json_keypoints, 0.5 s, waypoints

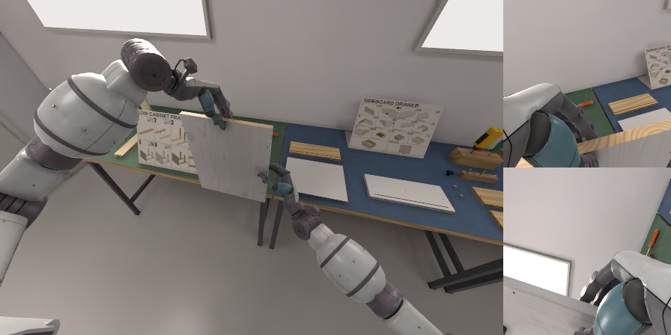R 600 -28 1027, 23 89 40, 97 -25 0, 26, tips 22 34 153, 34 81 155, 9 81 155. L 642 113 1217, -8 -41 -91, -98 20 0, 12, tips 21 -41 153, 34 -73 155, 9 -74 154. Base. Head 2 46. Camera 127 3 1537, 69 3 -72, 4 -100 0
{"right": {"points": [572.6, -134.3, 979.6, 578.2, -22.0, 1027.3, 622.8, -33.7, 1027.3], "thumb": [21.8, 34.5, 153.4], "index": [34.1, 80.6, 155.1], "middle": [9.0, 81.3, 154.7]}, "left": {"points": [651.7, 162.9, 1326.1, 626.5, 116.3, 1217.3, 657.8, 110.1, 1217.4], "thumb": [21.2, -41.3, 152.7], "index": [34.4, -73.0, 154.7], "middle": [9.1, -74.1, 154.5]}, "base": [0.0, 0.0, 0.000], "head": [0.036, 0.802]}

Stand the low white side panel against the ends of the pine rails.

{"right": {"points": [571.9, -134.5, 980.0, 581.4, -23.2, 1027.8, 618.1, -32.9, 1027.8], "thumb": [21.3, 43.0, 153.4], "index": [34.1, 82.4, 155.0], "middle": [9.0, 79.1, 154.4]}, "left": {"points": [651.0, 163.2, 1329.7, 631.7, 115.4, 1220.9, 651.3, 111.5, 1220.9], "thumb": [26.8, -70.8, 141.4], "index": [31.4, -58.7, 149.6], "middle": [7.7, -59.6, 147.6]}, "base": [-0.1, 0.0, 0.000]}
